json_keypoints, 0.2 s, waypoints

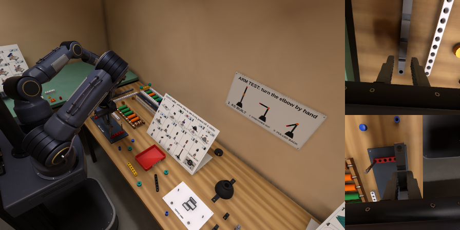R 360 54 160, 0 0 -100, -100 -2 0, 14. L 576 458 48, 0 0 -100, 6 -100 0, 30. Base. Camera 84 -747 930, 53 54 -65, 76 -64 10
{"right": {"points": [360.2, 54.3, 279.5, 376.7, 54.4, 159.4, 342.6, 53.7, 159.6]}, "left": {"points": [575.6, 458.1, 167.9, 577.4, 432.7, 47.9, 574.4, 482.8, 47.8]}, "base": [0.0, 0.0, 0.000]}

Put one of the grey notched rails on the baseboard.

{"right": {"points": [362.4, 93.6, 275.8, 372.5, 94.2, 155.8, 352.5, 93.7, 155.8]}, "left": {"points": [574.0, 458.7, 166.3, 576.4, 433.3, 46.4, 573.3, 483.3, 46.2]}}
